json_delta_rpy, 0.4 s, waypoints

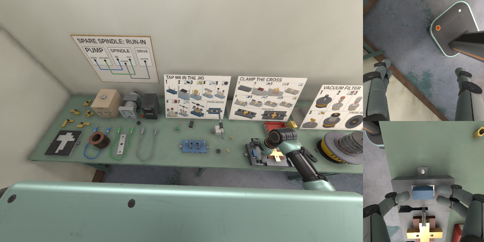R 361 -424 901, 0 1 -100, 100 2 0, 48, tips 0 -34 130, 12 32 131, -12 32 130. L 108 330 832, 0 0 -100, -64 -77 0, 126, tips 0 75 145, 12 -74 147, -12 -74 147. Base. Camera 120 2 1609, 54 2 -84, 3 -100 0

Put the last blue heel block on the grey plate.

{"right": {"position": {"x": 21.2, "y": -47.4, "z": 69.0}, "rotation": {"roll": -0.2, "pitch": -0.1, "yaw": -22.5}, "grip": 0.39, "thumb": {"thumb_x": 0.0, "thumb_y": -0.3, "thumb_z": 0.6}, "index": {"index_x": 0.0, "index_y": -0.1, "index_z": 0.0}, "middle": {"middle_x": 0.0, "middle_y": -0.2, "middle_z": 0.0}}, "left": {"position": {"x": 0.0, "y": -0.2, "z": 0.1}}}
